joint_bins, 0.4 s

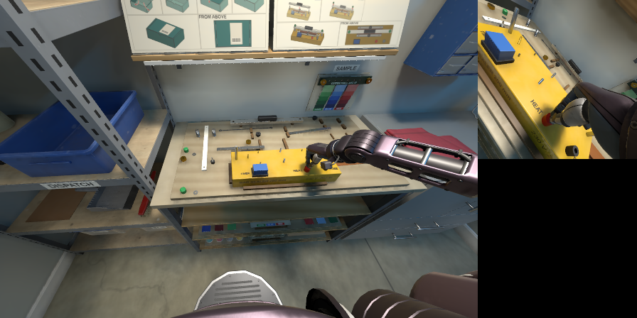R joints 105 77 -118 118 65 -44 36, 463 -278 110, 1 0 -100, 96 27 1, 0, tips 10 35 105, 14 44 106, 5 37 57, -8 35 51, -18 33 45. Torso joints 687. Base. Camera 125 -6 546, 66 -5 -75, -7 -100 0

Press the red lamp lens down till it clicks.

129 129 129 131 128 126 129 0 128 125 129 127 132 129 128 128 128 128 128 128 128 128 128 128 128 128 128
